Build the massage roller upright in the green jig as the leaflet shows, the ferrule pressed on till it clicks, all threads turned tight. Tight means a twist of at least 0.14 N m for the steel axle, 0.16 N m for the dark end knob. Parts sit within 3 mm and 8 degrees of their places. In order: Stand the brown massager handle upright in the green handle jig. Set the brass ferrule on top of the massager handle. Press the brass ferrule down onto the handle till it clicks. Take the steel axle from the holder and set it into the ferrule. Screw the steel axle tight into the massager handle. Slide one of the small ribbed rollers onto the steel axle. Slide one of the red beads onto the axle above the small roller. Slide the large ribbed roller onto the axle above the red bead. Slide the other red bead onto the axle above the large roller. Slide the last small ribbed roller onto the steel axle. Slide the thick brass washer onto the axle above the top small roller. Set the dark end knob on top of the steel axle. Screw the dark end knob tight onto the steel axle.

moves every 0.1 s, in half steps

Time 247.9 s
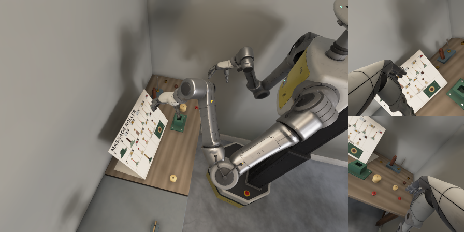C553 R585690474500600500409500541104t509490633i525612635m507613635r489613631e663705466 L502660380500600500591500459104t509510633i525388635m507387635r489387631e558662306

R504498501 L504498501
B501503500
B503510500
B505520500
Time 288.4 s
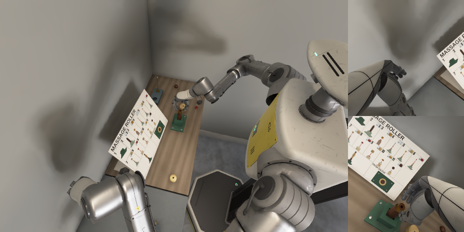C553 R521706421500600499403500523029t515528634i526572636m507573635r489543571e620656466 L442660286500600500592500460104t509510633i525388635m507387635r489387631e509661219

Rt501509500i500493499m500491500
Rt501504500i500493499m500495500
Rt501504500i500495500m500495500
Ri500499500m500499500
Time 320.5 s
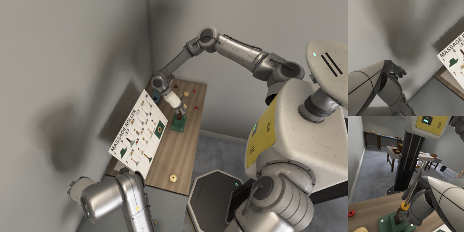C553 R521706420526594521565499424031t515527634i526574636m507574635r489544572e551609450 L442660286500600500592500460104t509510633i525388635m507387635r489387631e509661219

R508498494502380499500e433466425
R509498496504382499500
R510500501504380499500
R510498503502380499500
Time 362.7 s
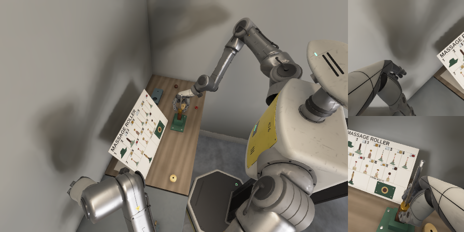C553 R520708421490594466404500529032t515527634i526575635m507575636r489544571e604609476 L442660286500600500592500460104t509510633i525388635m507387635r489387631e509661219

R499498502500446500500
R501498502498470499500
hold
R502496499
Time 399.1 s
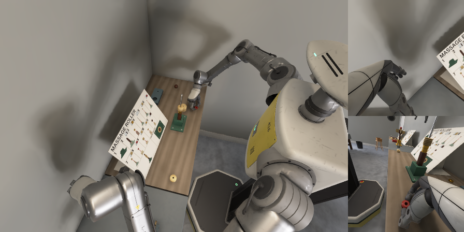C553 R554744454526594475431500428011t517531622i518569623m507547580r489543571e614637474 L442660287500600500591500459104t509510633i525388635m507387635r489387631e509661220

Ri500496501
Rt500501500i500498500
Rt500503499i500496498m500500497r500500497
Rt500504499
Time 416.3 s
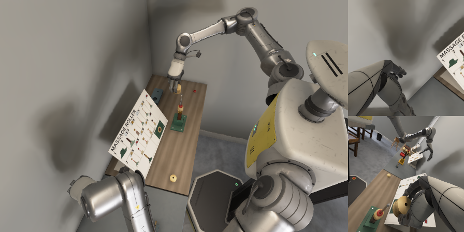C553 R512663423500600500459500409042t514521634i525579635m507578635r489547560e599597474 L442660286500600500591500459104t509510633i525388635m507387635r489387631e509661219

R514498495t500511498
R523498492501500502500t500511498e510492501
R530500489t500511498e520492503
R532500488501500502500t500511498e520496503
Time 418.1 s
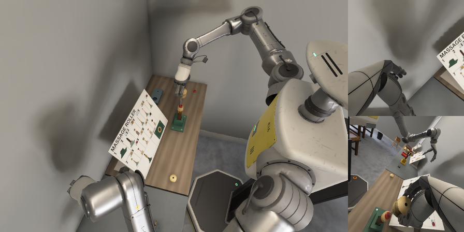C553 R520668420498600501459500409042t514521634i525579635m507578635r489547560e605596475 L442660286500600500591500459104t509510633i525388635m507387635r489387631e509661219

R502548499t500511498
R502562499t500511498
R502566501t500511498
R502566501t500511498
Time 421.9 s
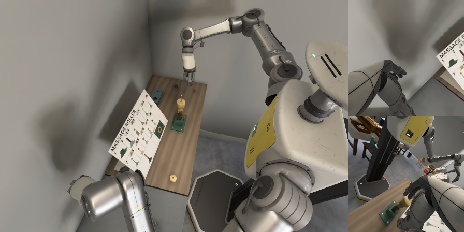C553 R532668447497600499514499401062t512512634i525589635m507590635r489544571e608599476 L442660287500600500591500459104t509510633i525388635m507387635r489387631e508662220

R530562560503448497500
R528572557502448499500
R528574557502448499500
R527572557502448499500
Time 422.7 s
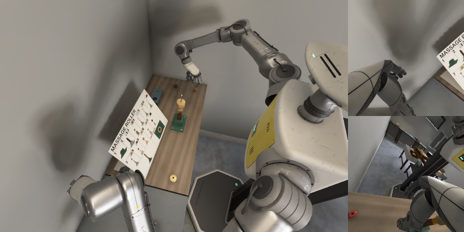C553 R543696471498600499577500437062t512512634i525589635m507590635r489544571e597612475 L442660287500600500591500459104t509510633i525388635m507387635r489387631e508661219

R527572557502448499500
R527572557504446499500
R529570555504446499500
R529570555502448501500
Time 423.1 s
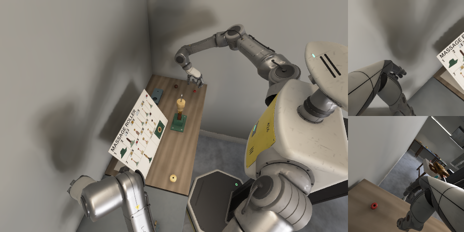C553 R548711483500600499595500470062t512512634i525589635m507590635r489544571e593618473 L442660287500600500591500459104t509510633i525388635m507387635r489387631e508661219

R529568555502450501500e484522492
R527562548502454501500
R520552540504460501500
R517540529504470499500
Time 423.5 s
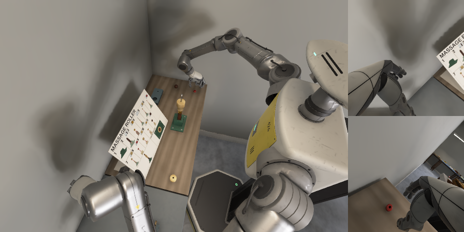C553 R553723492500600499600500499062t512512634i525589635m507590635r489544571e591622472 L442660287500600500591500459104t509510633i525388635m507387635r489387631e509661219

R513526520502480499500
R508514510502490501500
hold
hold
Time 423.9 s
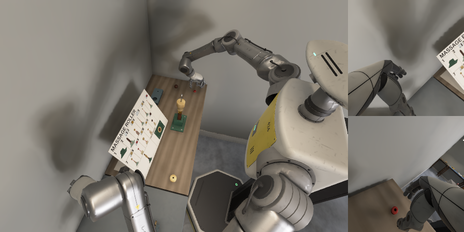C553 R555728496500600500599500511062t512512634i525589635m507590635r489544571e591624472 L442660287500600500591500459104t509510633i525388635m507387635r489387631e509661219

hold
hold
R502506501t501504500i500497500m500497500
R501516502t501507500i500494500m500493500
R501520502t502510500i500491500m500490500
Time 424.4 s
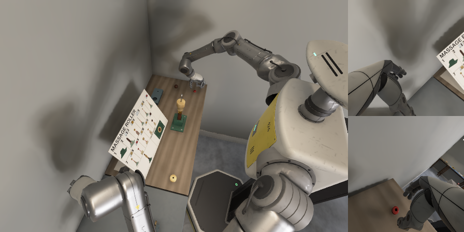C553 R555730497500600500599500511055t513515634i525586636m507586636r489544571e590625472 L442660287500600500591500459104t509510633i525388635m507387635r489387631e509661219

R504520501t501504500i500495500m500495500
R504520501t500503500i500495500m500495500
R503518503t500503500i500496500
R501518502i500497500
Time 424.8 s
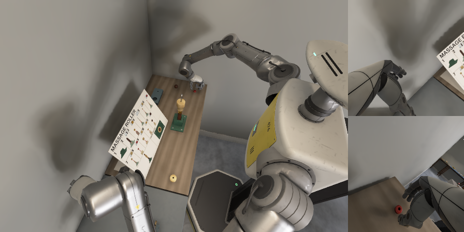C553 R555734498500600500599500511042t514521634i525579636m507579636r489544571e589628471 L442660287500600500591500459104t509510633i525388635m507387635r489387631e509661219

R502518501t500503500i500498500m500498500
R501520498t501512498i500493499m500493498r500500498
R502518501500500500500t500499500i500499500m500500499r500500501
R502518499t500498500i500502500m500502500r500500501
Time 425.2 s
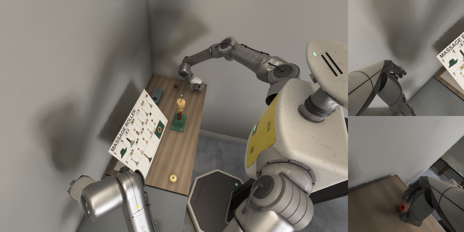C553 R555739498500600500599500511029t515529633i525574635m507574634r489544570e588632469 L442660287500600500591500459104t509510633i525388635m507387635r489387631e509661219

R501516498t499495501
R501510498
hold
hold
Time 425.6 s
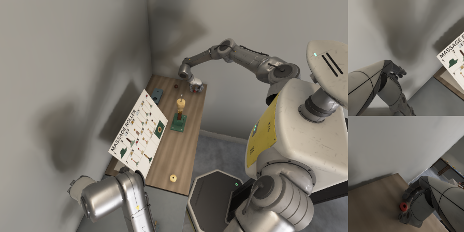C553 R555741498500600500599500511037t514524634i525577635m507577635r489544571e587634469 L442660286500600500591500459104t509510633i525388635m507387635r489387631e509661219

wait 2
Rt501503500i500497500m500497500
Rt501505500i500496500m500496500
Ri500495500m500496500
Rt501505500i500495500m500496500
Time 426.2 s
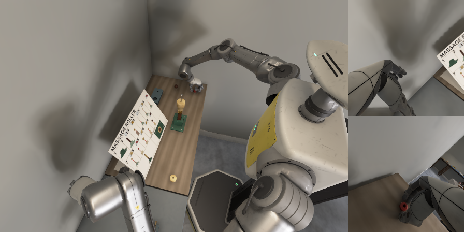C553 R555741498500600500599500511031t515526634i525574635m507574635r489544571e587634469 L442660286500600500591500459104t509510633i525388635m507387635r489387631e509661219

Ri500495500m500496500
Rt501505500i500495500m500496500
Rt501505500i500495500m500496500
Rt501506500i500495500m500496500
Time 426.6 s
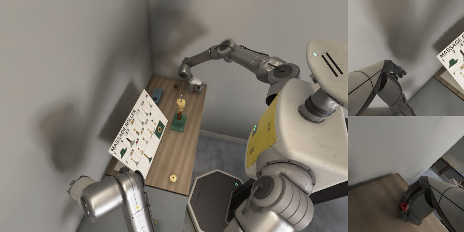C553 R554741498499600500599501511024t515528635i525568635m507569635r489544571e587634469 L442660286500600500591500459104t509510633i525388635m507387635r489387631e509661219

Rt501507500i500495500m500496500
Rt501508499i500495500m500496500
Rt501509499i500495500m500495500
Rt501505499i500499500m500499500
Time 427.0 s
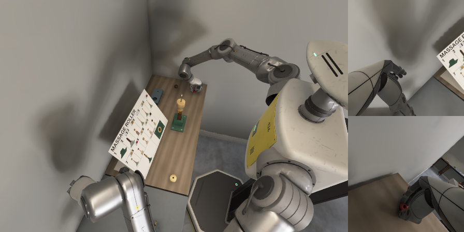C553 R554740498499600500599501511018t515530635i526563636m507564636r489544571e587634469 L442660286500600500591500459104t509510633i525388635m507387635r489387631e509661219

Rt501510498i499497499m500499499r500500499
Rt502514496i499496498m500497498r500500497
Rt502516496i499494498m500495498
Rt502515496r500500497
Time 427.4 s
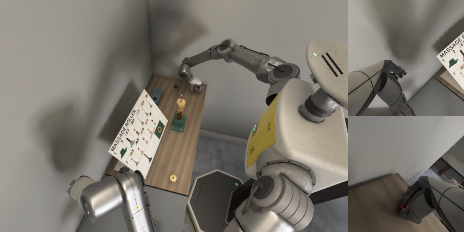C553 R554740498499600500599501511016t515531635i526563636m507565635r489544569e587634469 L442660286500600500591500459104t509510633i525388635m507387635r489387631e509661219

R504492499t501514497i499494498r500500497
R504472499t501514497r500500497
R500452492500494500500t501513496m499495497r500500497
R493440480500484500500t501513496i498493497r500501497
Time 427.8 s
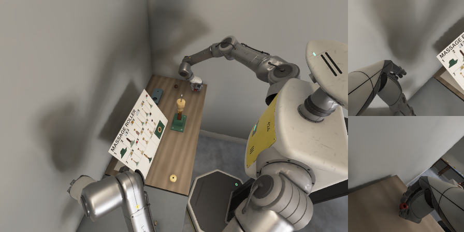C553 R555736497500600500599500512016t515532635i526563636m507565635r489544565e589629470 L442660287500600500591500459104t509510633i525388635m507387635r489387631e509661219

R487432463500474500500t501513496r500501497
R479422447500462500500t501513496m500495498r500501497
R474416435499452498500t501513497
R473414431499450498500t501513497r500501498
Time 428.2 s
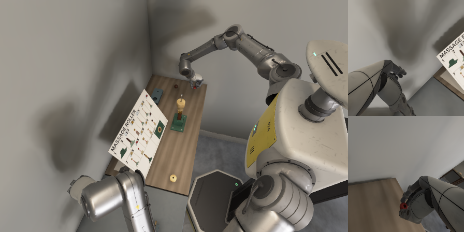C553 R550720488499600500593501538016t516532634i526564635m506564635r489545562e591615473 L442660287500600500591500459104t509510633i525388635m507387635r489387631e509661219

R471414430499450498500t501513497
R471414430500450500500t501513497r499502499
R471414430500450500500t501513497
R473414431499450498500t501513497
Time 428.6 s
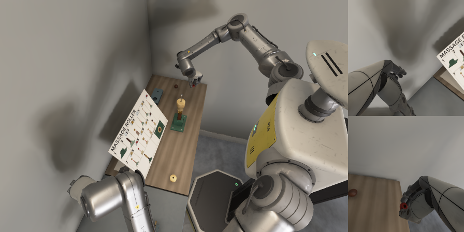C553 R544702473499600501573500569016t516532635i526564635m506564635r489547560e592602473 L442660287500600500591500459104t509510633i525388635m507387635r489387631e509661219

R473416431499450498500t500513497e488444491
R473416431501450498500t500513497
R472414433501450498500t500513497
R470414432498450499500t500513496
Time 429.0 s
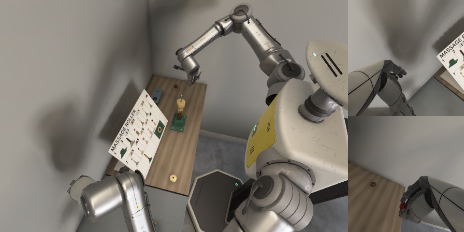C553 R539687460500600501547499588016t515532635i526564635m506564635r488547560e590591471 L442660286500600500591500459104t509510633i525388635m507387635r489387631e509661219

R473416431498450499500t500513496
R473418431498450499500t500513496
R476432426500450500500t500513497
R481454414500450500500t500513497
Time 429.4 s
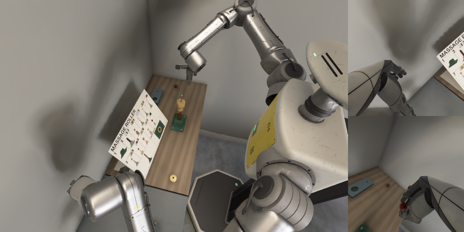C553 R532668444500600500507500600016t515532635i526564635m506564635r488547560e589581468 L442660286500600500591500459104t509510633i525388635m507387635r489387631e509661219

R488480410500454500500t500513497e458480479
R493498416498460499500t500513497
R497506433498468499500t500513497
R500506452498478499500t500513497
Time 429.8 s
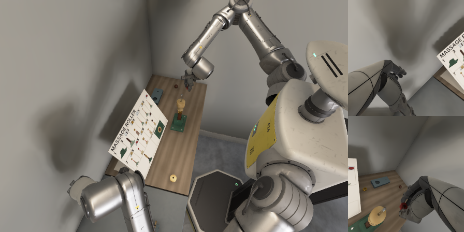C553 R529666427500600500477500597016t515532635i526563635m506564635r488547560e580579464 L442660286500600500591500459104t509510633i525388635m507387635r489387631e509661219

R501504471498488499500t500513496
Rt500513496
Rt500513496
Rt499513497
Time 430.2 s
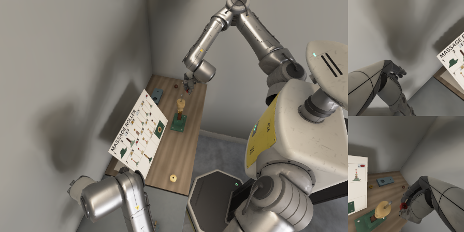C553 R529667423500600500472500596016t515532635i526563635m506564635r488547560e578579463 L442660286500600500591500459104t509510633i525388635m507387635r489387631e509661219

Rt499513497
Rt499513497
Rt499513497m500496499
R503500503t499513496
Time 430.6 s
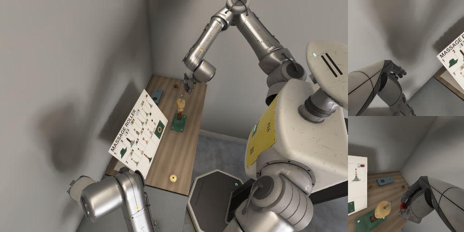C553 R529667423500600500472500596016t515532635i526563635m506564635r488547560e578579463 L442660286500600500591500459104t509510633i525388635m507387635r489387631e509661219

Rt499513496
Rt499513496m500495498
Rt499513497
Rt499513497
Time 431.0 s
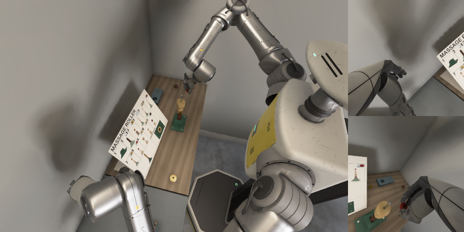C553 R529667423500600500472500596016t515532635i526564635m507565635r488547560e578579463 L442660286500600500591500459104t509510633i525388635m507387635r489387631e509661219

Rt499513497
Rt499513496
Rt499513496
Rt499513496
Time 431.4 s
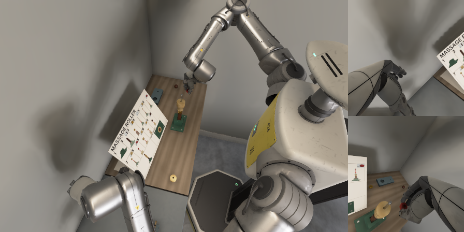C553 R529667423500600500472500596016t515532635i526564635m507565635r488547560e578579463 L442660286500600500591500459104t509510633i525388635m507387635r489387631e509661219

Rt498513497
Rt498512497
R497498497t498513497
R487500495t498513497
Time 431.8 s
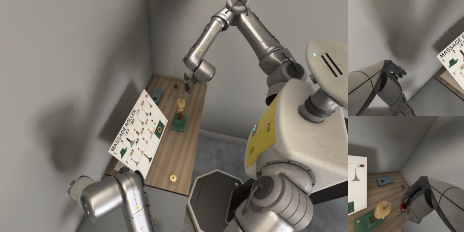C553 R529667423500600500472500596016t515532635i526563635m507565635r488547560e578579463 L442660286500600500591500459104t509510633i525388635m507387635r489387631e509661219

R475500491t498513497
R468502489t498513496
R470502490t498513496
R477502492t498513496
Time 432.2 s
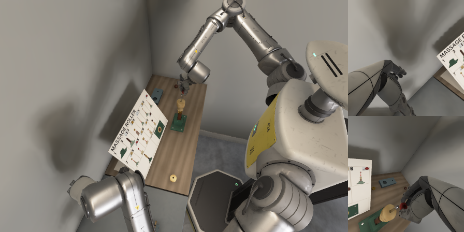C553 R523667421501600500472500596016t515532635i526564635m507565635r488547560e573580461 L442660286500600500591500459104t509510633i525388635m507387635r489387631e509661219

R489504495t498513497
R499504498t498512497
R502506501t498513497
R502508501t498513496
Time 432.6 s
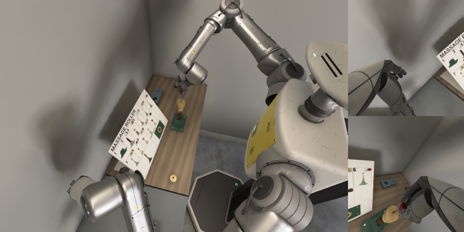C553 R520668420500600500472500596016t515532635i526563635m507565635r488547560e571581460 L442660286500600500591500459104t509510633i525388635m507387635r489387631e509661219

R502510501t498513496
R502510501t498513497
R504508501t498512497
Rt498512497
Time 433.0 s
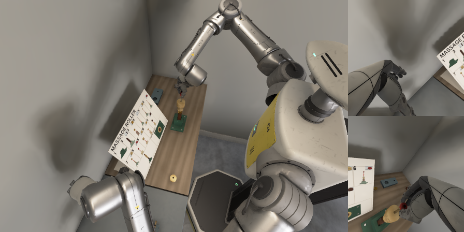C553 R520671420500600500472500596016t515532635i526563635m507565635r488547560e570583460 L442660286500600500591500459104t509510633i525388635m507387635r489387631e509661219

Rt498513496
Rt498513496i499493498
R502500501t497513497
R502516501t497512497
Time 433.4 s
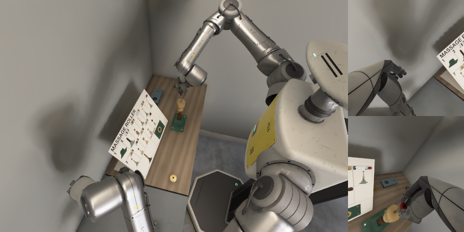C553 R520671420500600500472500596016t515532635i526564636m507565635r488547560e570583460 L442660286500600500591500459104t509510633i525388635m507387635r489387631e509661219

R502534501t497512497
R502548501t497513497
R504554501t497513497
R504544501t497513497
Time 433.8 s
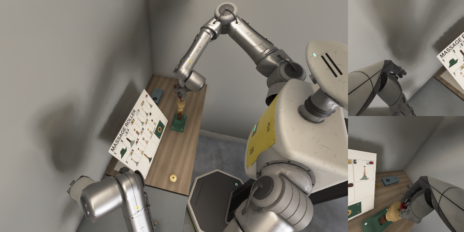C553 R520679421501600500472500596016t515532635i526563636m507565635r488547560e567589460 L442660286500600500591500459104t509510633i525388635m507387635r489387631e509661219

R504530499t497513496
R504516499t497513496
Rt497512496
Rt497512497
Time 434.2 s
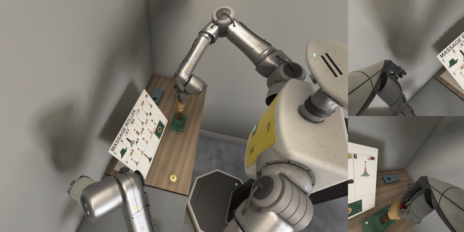C553 R520685420500600500472500596016t515532635i526563636m507565635r488547560e566592460 L442660286500600500591500459104t509510633i525388635m507387635r489387631e509661219

Rt497512497
Rt498510497i499494498m500496498
Rt499504499i499498499m500498499
Rt500499500i500501500m500501500
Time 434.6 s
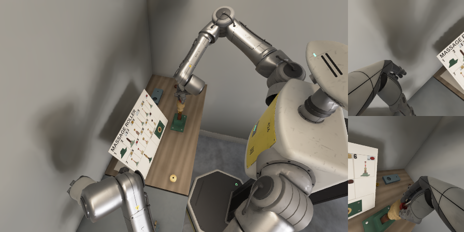C553 R520685420500600500472500596017t515531635i526564635m507565635r488547560e566592460 L442660286500600500591500459104t509510633i525388635m507387635r489387631e509661219

hold
Ri500501500m500501500
Rt500499500i500501500m500501500
Rt500498500i500503500m500503500
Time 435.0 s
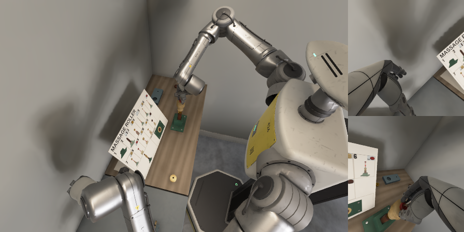C553 R520685420500600500472500596020t515530635i526565635m507567635r488547560e566592460 L442660286500600500591500459104t509510633i525388635m507387635r489387631e509661219

Rt499494499i500509500m500507500r500499503
Rt499493499i500514500m500509500r501497506
Rt499492499i500518499m500511500r501497507
Rt499491500i499518499m500511500r500498507
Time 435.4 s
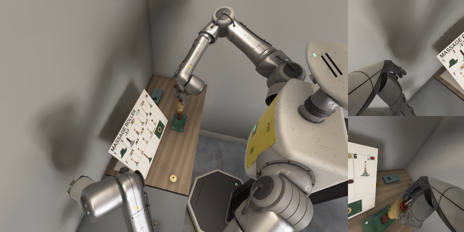C553 R520685420500600500472500596039t514523634i526579635m507576635r489544566e566592460 L442660286500600500591500459104t509510633i525388635m507387635r489387631e509661219

Ri499508500m500508500
R502498501t499497500i500500501r500500503
Ri500496501
R502496501
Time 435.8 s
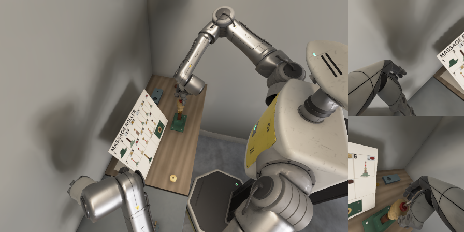C553 R520685420500600500472500596052t513517634i526586636m507584635r489544571e566592460 L442660286500600500591500459104t509510633i525388635m507387635r489387631e509661219

R502478501
R504456501e507468496
R504438499
R503430497502498501500
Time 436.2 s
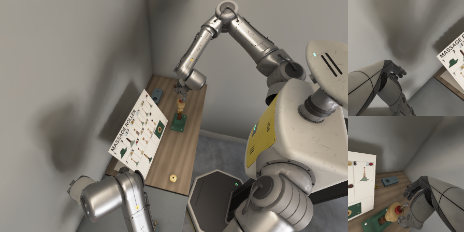C553 R520675420500600500472500596051t513517634i525585636m507584635r489544571e568586460 L442660286500600500591500459104t509510633i525388635m507387635r489387631e509661219

R500432475500490500500
R496442445500480500500
R493464417500472500500
R490486402500468500500
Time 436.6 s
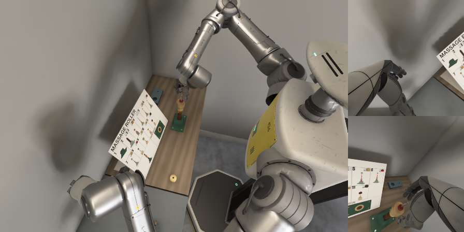C553 R519665410500600500460500592051t513517634i525585636m507584635r489544571e565579455 L442660286500600500591500459104t509510633i525388635m507387635r489387631e509661219

R490506396500464500500
R491518399500464500500
R493538407498464499500
R495556416498464499500e438538446
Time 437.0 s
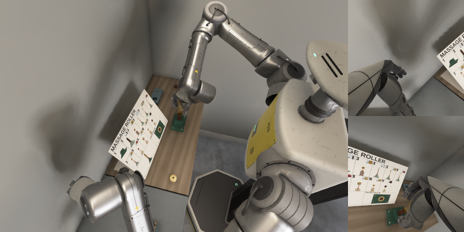C553 R516671387500600501435500576051t513517634i525585636m507584635r489544571e550582443 L442660286500600500591500459104t509510633i525388635m507387635r489387631e509661219

R495566422498462499500e443544448
R495570424498464501500e448550447
R495570424498464501500
R495570422498464501500
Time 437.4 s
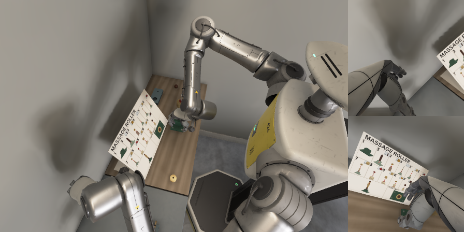C553 R515684372500600501419500559051t513517634i525585636m507584635r489544571e538591431 L442660286500600500591500459104t509510633i525388635m507387635r489387631e508661220

R495570424499464502500
R493570424499464502500
R493572424498464499500
R493570424498464501500
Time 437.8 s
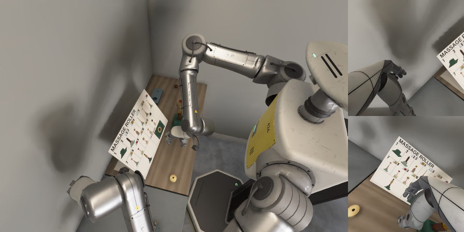C553 R513699356501600501407500536051t513517634i525585636m507584635r489544571e530603419 L442660286500600500591500459104t509510633i525388635m507387635r489387631e508661220

R495570424498464501500
R495570424499464502500
R494570426499464502500
R494568428498466501500
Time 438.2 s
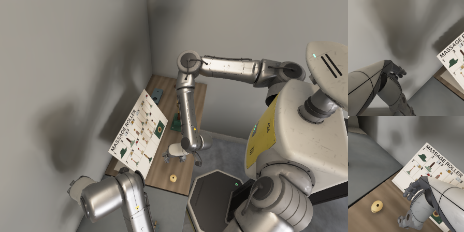C553 R511716337500600501400500507051t513517634i525585636m507584635r489544571e525614406 L442660286500600500591500459104t509510633i525388635m507387635r489387631e508661220

R494558436498470501500
R495550447498474501500
R497536462498480501500
R498524477498488499500
